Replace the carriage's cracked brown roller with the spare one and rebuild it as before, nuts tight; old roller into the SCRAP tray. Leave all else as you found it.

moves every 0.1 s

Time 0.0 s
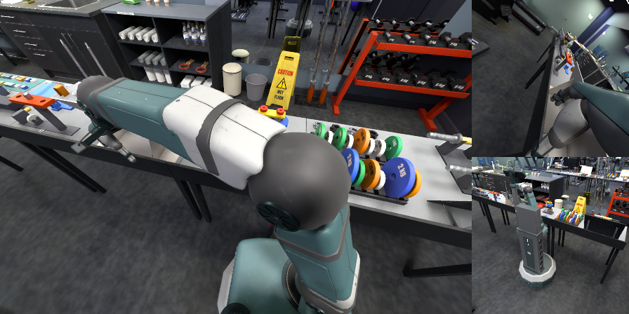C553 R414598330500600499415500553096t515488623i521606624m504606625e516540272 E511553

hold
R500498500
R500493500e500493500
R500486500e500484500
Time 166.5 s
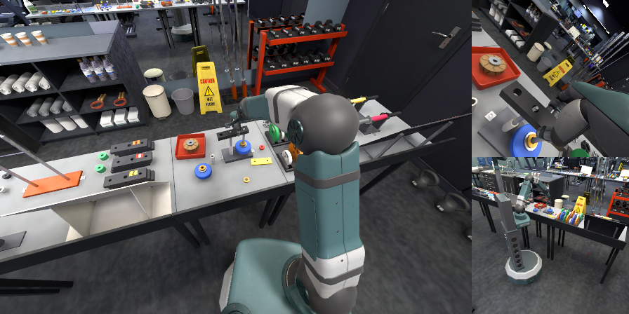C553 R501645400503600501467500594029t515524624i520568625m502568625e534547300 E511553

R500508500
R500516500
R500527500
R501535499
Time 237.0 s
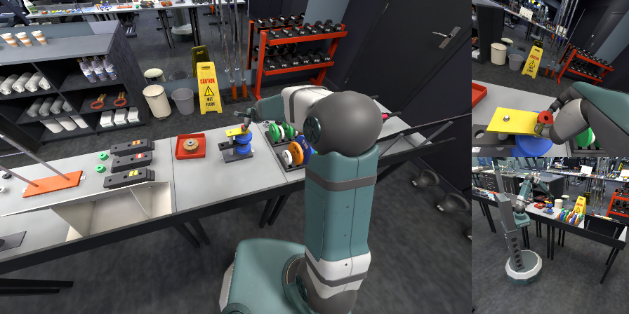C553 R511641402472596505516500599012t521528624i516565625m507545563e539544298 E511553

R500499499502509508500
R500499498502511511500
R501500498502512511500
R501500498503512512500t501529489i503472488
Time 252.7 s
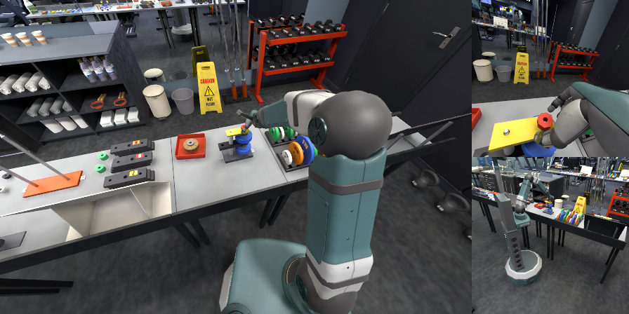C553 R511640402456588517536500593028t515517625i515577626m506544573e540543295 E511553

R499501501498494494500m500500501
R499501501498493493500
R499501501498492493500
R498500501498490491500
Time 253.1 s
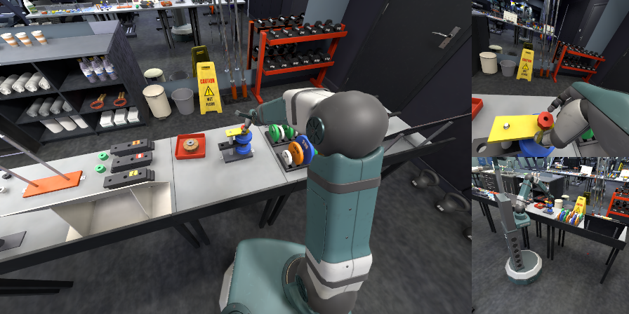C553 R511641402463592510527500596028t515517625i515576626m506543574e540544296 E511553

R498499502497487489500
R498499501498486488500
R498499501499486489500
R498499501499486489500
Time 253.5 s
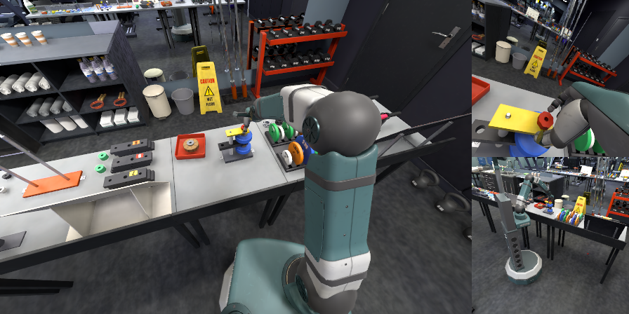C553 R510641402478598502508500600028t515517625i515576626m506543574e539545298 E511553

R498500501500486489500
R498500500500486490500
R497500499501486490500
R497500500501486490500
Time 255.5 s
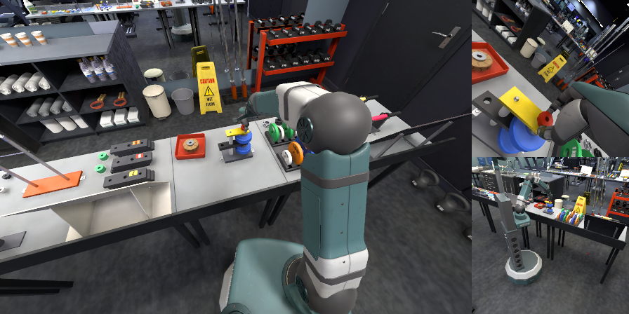C553 R510641402502600501474500597013t515527624i518566626m506544570e537546299 E511553

Rt503529489i504470487m500500497
Rt504526491i501472489m500500497
Rt505528490i501471488m500500497
R499499500500501501500t505529489i499471487m500500497
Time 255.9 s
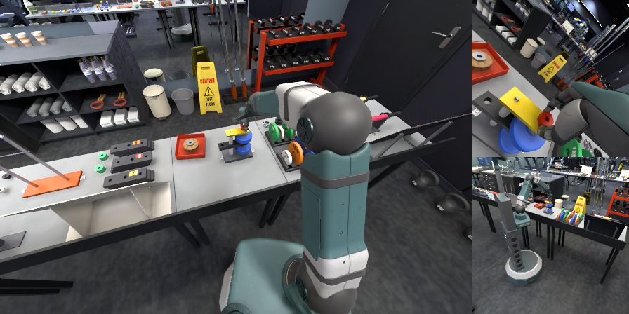C553 R510641402502600501474500597012t513527624i518565625m506544566e538546299 E511553

R500499500499505504500m500500497
R504499500498511507500t508530488
R506499501498514510500
R506499500499515510500t509530488i505472488m500501499
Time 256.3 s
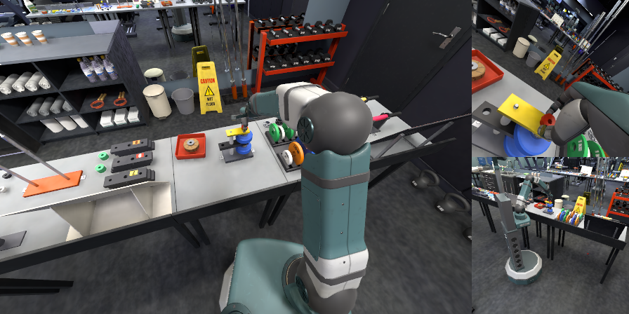C553 R509641402492600499489500599011t515529624i515564625m506544564e538546299 E511553

R508499500500515511500
R508499500500515511500
R506499500500515511500t505527490
R506499500501514511500
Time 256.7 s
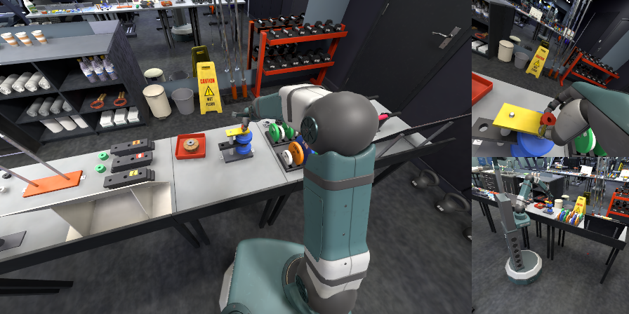C553 R510641402476597502510500600010t513529623i520564625m506545563e539545298 E511553

R506499500501510507500t508527490i501471487
hold
hold
R507499499500501500500t509528489i504473488
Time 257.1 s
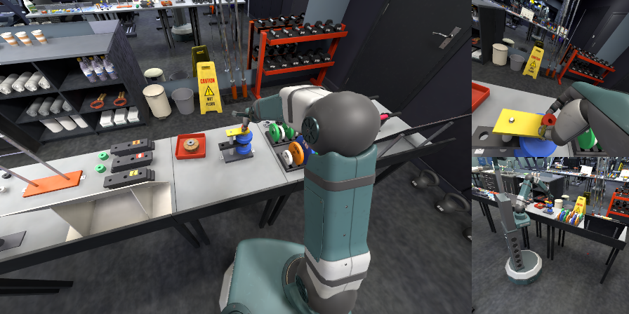C553 R509641402472596504515500599011t514529624i515564625m506545563e539544298 E511553

R508499499500502501500
R508499499501507505500
R506499499502512510500i498472487
R504498499503512510500
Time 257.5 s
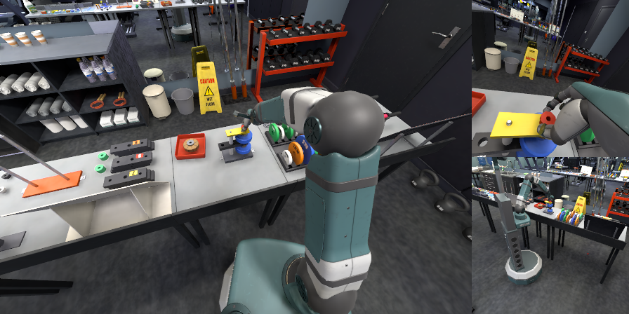C553 R510641402464593509525500597010t516530623i521564625m506545563e540544297 E511553

R505498499503509509500
R507499498502508508500t509527489
R508499498502508507500
R508499499
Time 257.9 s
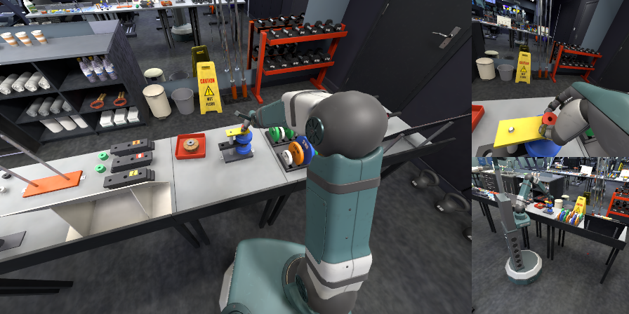C553 R509641402456589516534500594009t514530623i519564625m506545563e540543296 E511553

R508499499501503502500t511526490
hold
hold
R508497499499500498500t509520493i501476490
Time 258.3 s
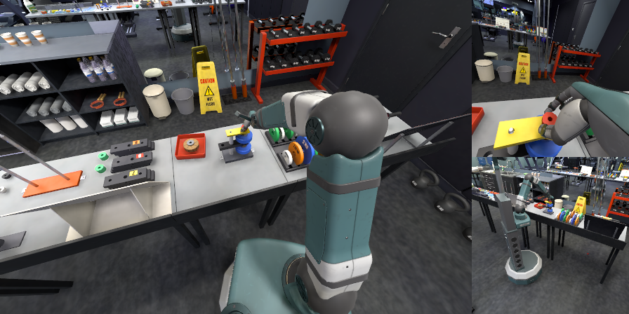C553 R509641402456588516535500594009t514530623i519564625m506545563e540543296 E511553

R507496500498497496500t503507499i499492498
R506495501497493492500t499499500i499501500
R504495501497490489500t499497500i499503500
R504496501498493492500t499496499i500504499
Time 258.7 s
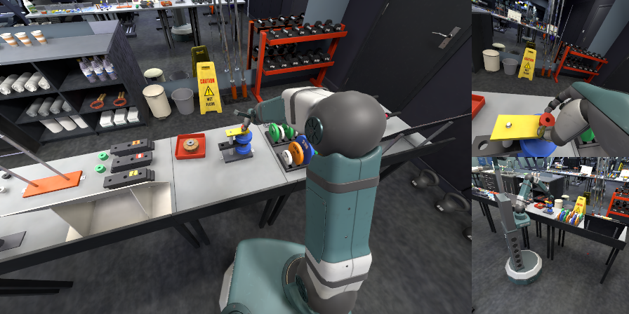C553 R510640402466594508524500597015t515526624i520568626m506545563e539544297 E511553

R503498500499497497500t499489500i498510500m500499505
Rt500489500i497511499m500498507
Rt500493501i496505500m500499507
R500499500t501499501m500500506
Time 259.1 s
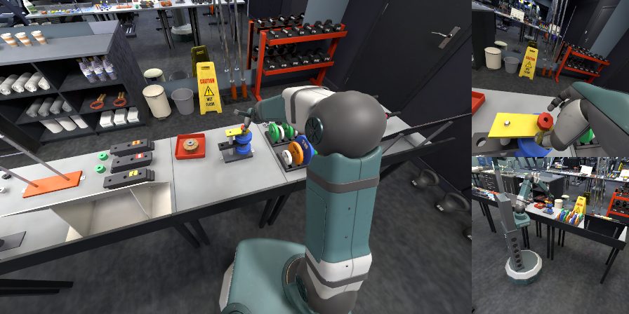C553 R510640402467594507523500597029t514516624i516578625m506543570e539544297 E511553

R499491499
R498483497500499500500m500501503
R493480489500496498500
R487483480500492496500m500500501
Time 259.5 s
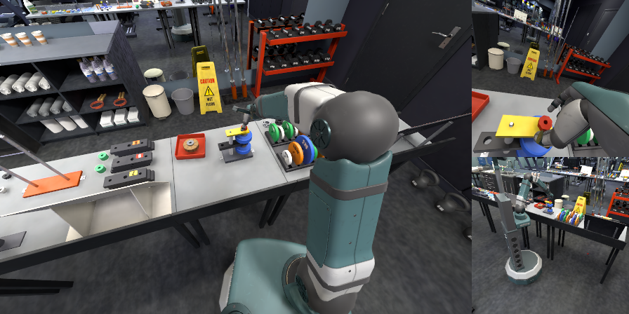C553 R508634399468595506519500598028t515517625i515577626m506544574e540541293 E511553

R481491471499490495500
R478499467499489495500
R479503469499488494500
R481504473499486493500
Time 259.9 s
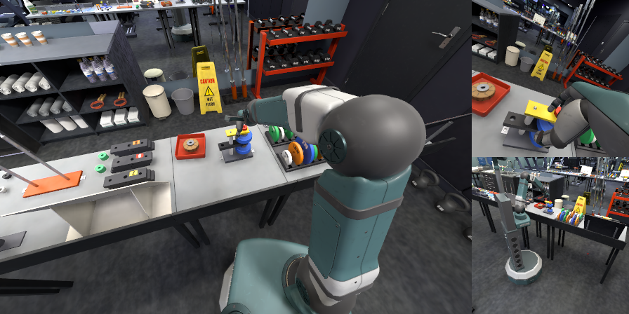C553 R501633386476597501502500600028t515517625i515576626m506543574e539538285 E511553

R479504471500485493500
R476505467500485493500
R475506463501484494500
R474507462501483494500
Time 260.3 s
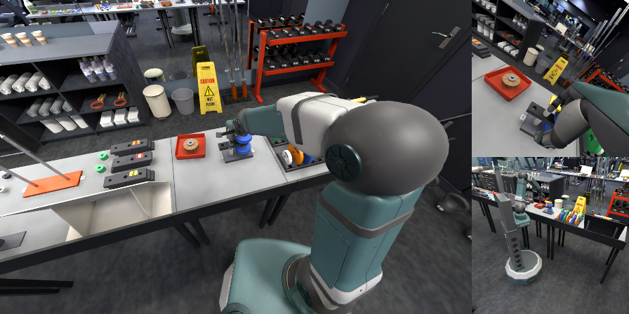C553 R492636371486599498479499598028t515517625i515576626m506543574e538535279 E511553

R473506462501483494500
R473505462501483494500
R475506463502483494500
R477505466502484495500
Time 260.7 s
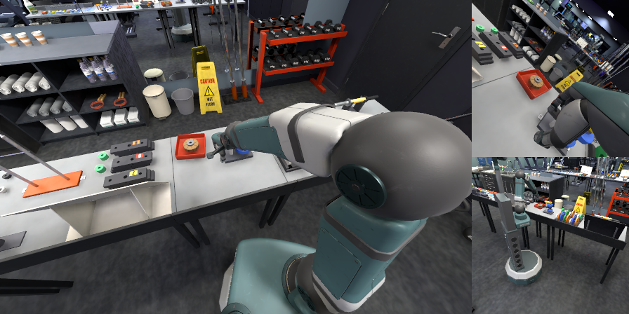C553 R482638356496600498455499589028t515517625i515576626m506543574e537534272 E511553

R481504474502487496500
R486503481502489497500
R488503484501492498500
R489503485500495499500
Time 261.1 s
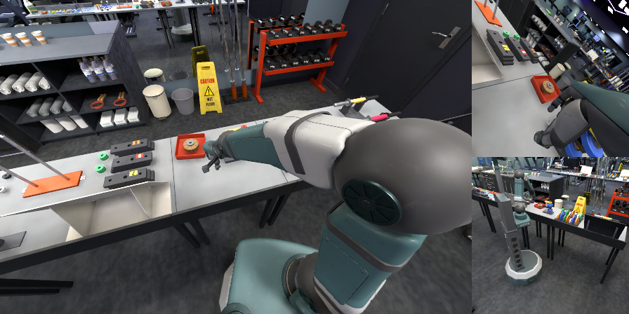C553 R477640348500600501442499582028t515517625i515576626m506543574e536533269 E511553

R493502490
hold
hold
hold
hold
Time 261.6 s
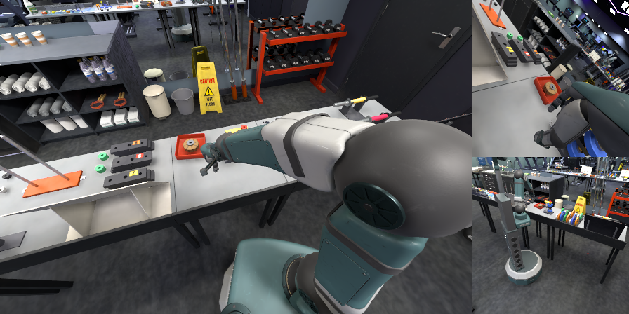C553 R476640347500600500442500581028t515517625i515576626m506543574e536533269 E511553

R508498502500502500500
R519496505500504500500
R532493509500508500500
R543491513500511500500
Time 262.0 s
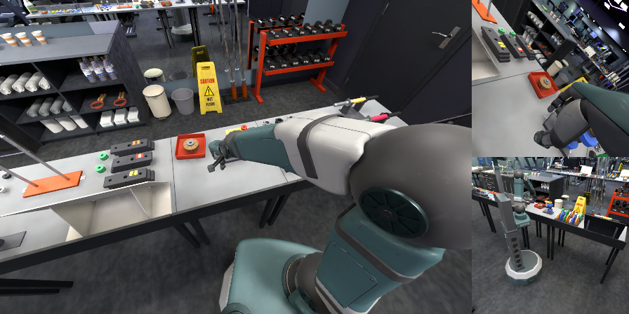C553 R485638349500600500449500586028t515517625i515576626m506543574e539532267 E511553

R550490516500512500500
R554489517500513499500
R555490517500514499500
R556490517500514500500
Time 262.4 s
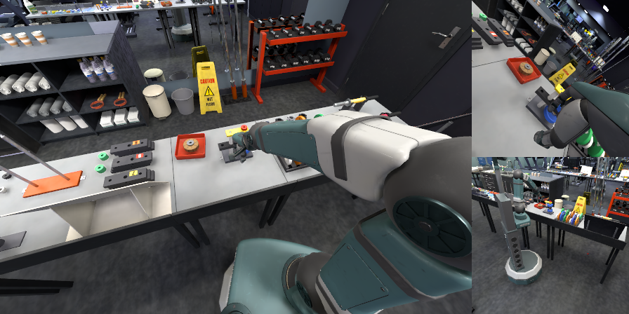C553 R506634356499600500466500594028t515517625i515576626m506543574e544531262 E511553

R556490517500514499500
R556490517500514499500
R557489517500514499500
R557489517500514499500
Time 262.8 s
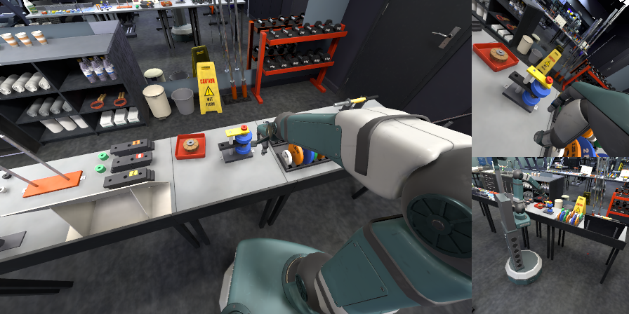C553 R528629362500600500486500599028t515517625i515576626m506543574e547531260 E511553

R557490517500514499500
R557491517500514499500
R557489517501513499500
R558489516501513499500
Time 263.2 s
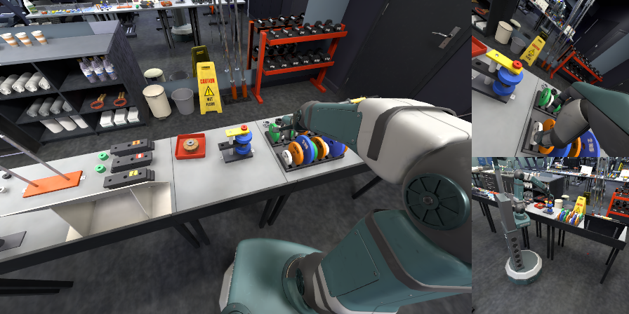C553 R551625369500600500506500600028t515517625i515576626m506543574e549531262 E511553

R558490516500513499500
R557490516500512499500
R557490516500511499500
R557490515500511499500
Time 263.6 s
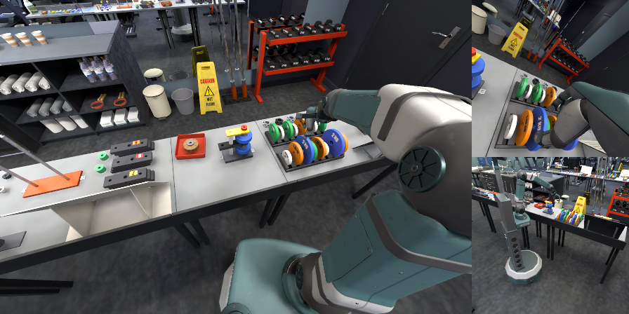C553 R573621376500600500523501597028t515517625i515576626m506543574e552532268 E511553

R556490516500511500500
R556490516501510499500
R555490515501509499500
R551491513500508499500
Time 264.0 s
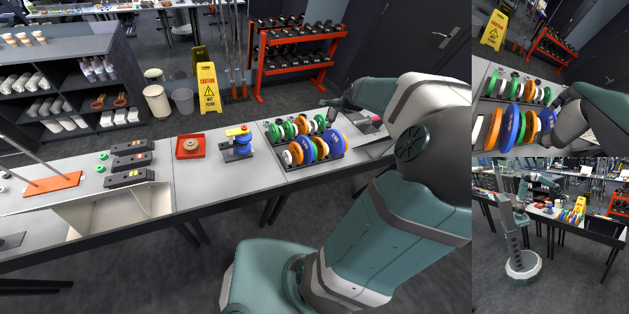C553 R595617383500600500536500593028t515517625i515576626m506543574e557534276 E511553

R540493510500506500500
R527496506500504500500
R515498502501502499500
hold
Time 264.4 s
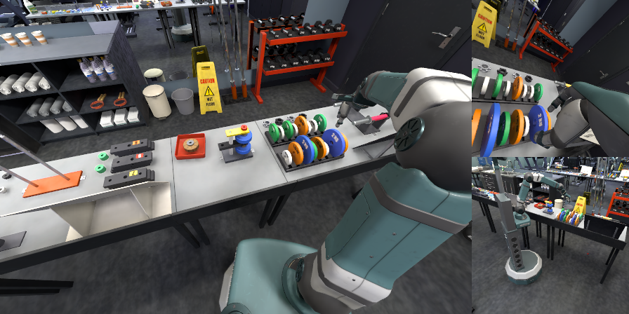C553 R605615385500600500541500591028t515517625i515576626m506543574e561536281 E511553

hold
R500499500500500500500
hold
R500500500
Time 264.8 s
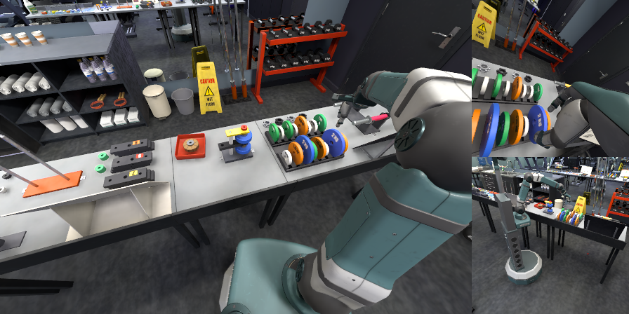C553 R605615385500600500541500591028t515517625i515576626m506543574e562536280 E511553

R501501499
R502500493500501500500
R504500484500502500500
R507499472500504500500
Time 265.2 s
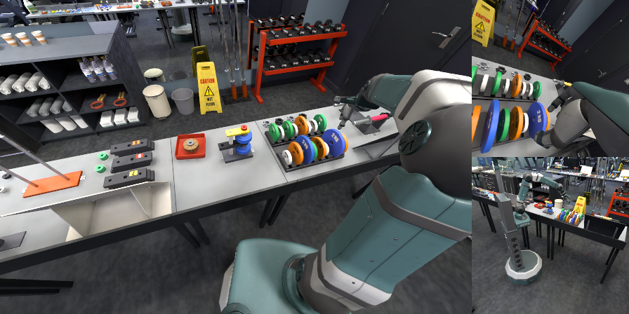C553 R606615381500600500543500590028t515517625i515576626m506543574e561536278 E511553

R510499462500505500500
R511500456500506500500
R512500453500507500500
R513500452499508500500
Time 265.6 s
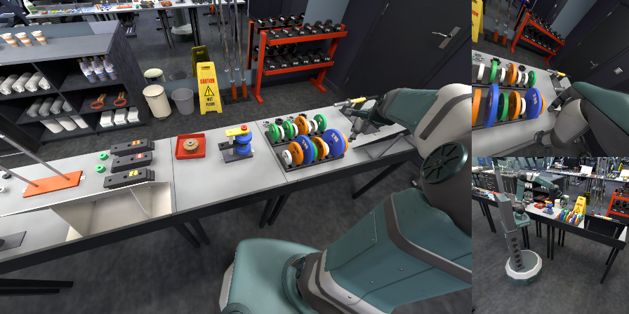C553 R610615362500600501552499586028t515517625i515576626m506543574e557532266 E511553

R514500451499509500500
R514500451499509500500
R514500451499509500500
R513499454499509500500
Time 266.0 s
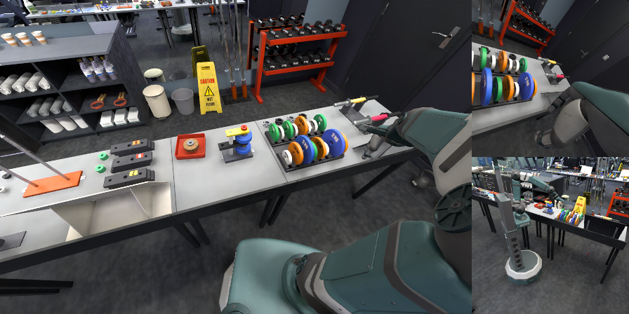C553 R615615342500600501562499578028t515517625i515576626m506543574e550530254 E511553

R512499458499509500500
R510500466499507500500
R508500476499505500500
R506500488499503500500
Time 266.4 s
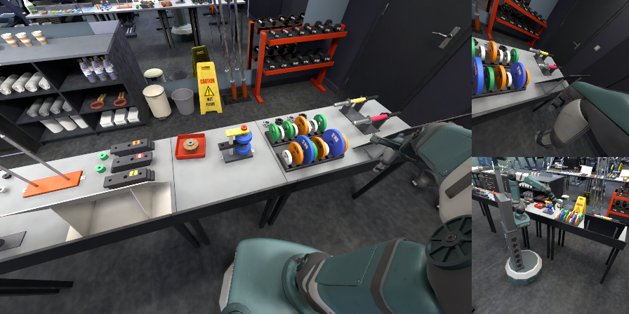C553 R619615330500600500569500572028t515517625i515576626m506543574e544531247 E511553

R503500495
hold
hold
hold
R501502500
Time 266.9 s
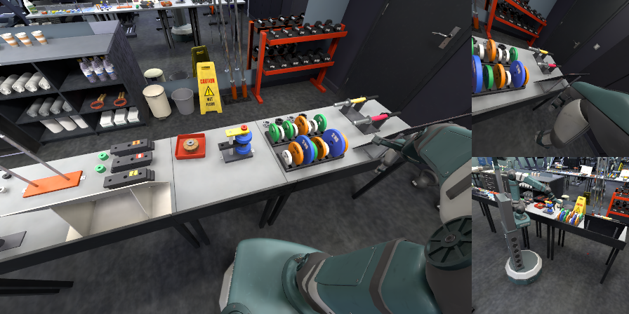C553 R619615329500600500570500572028t515517625i515576626m506543574e544531247 E511553

R500505500e500505500
R500508500e499509499
R500511500e499513499
R500514500e500515500
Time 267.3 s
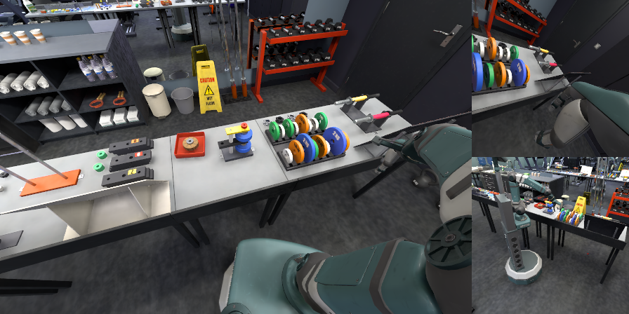C553 R619615329500600500570500572028t515517625i515576626m506543574e544530247 E511553

R500518500e500518500
R500520500e500520500
R500523500e500521500
R500526500e501521501
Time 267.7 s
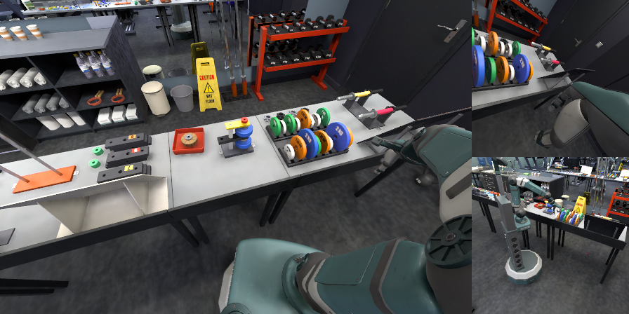C553 R619616329500600500570500572028t515517625i515576626m506543574e544529247 E511553

R500526500e501521501
R500522500e500521500
R500521500e500521500
R500521500e500521500
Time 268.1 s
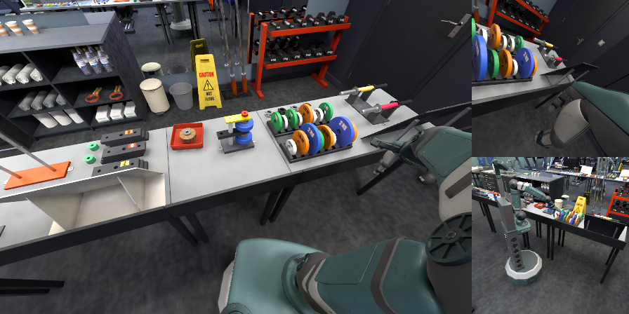C553 R619617329500600500570500572028t515517625i515576626m506543574e545529248 E511553

R500521501e500521500
R500521501e500521500
R500520500e500521500
R500521500e500521500
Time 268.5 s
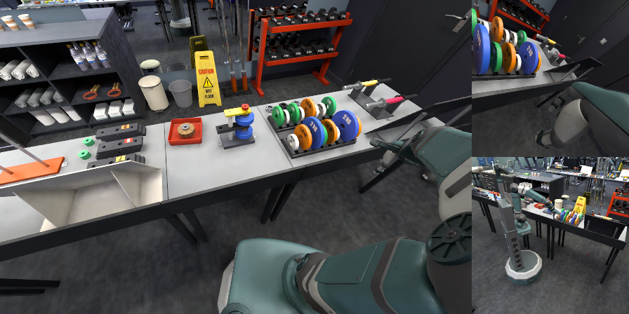C553 R619617329500600500570500572028t515517625i515576626m506543574e545529248 E511553

R500520500e499521500
R500522500e500521500
R500521500e500521500
R500520500e499521500
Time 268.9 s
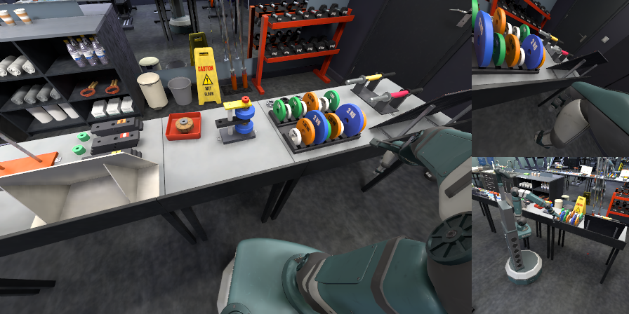C553 R619617329500600500570500572028t515517625i515576626m506543574e545529248 E511553

R500519500e499521499
R500521500e500521500
R500522500e500521500
R500521500e500521500
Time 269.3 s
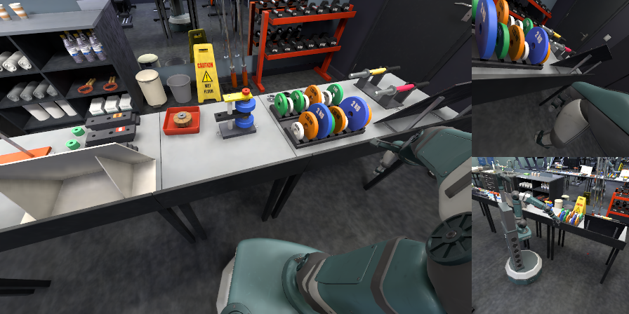C553 R619617329500600500570500572028t515517625i515576626m506543574e545529248 E511553

R500520500e499521500
R500522500e500521500
R500521500e500521500
R500520500e500521500
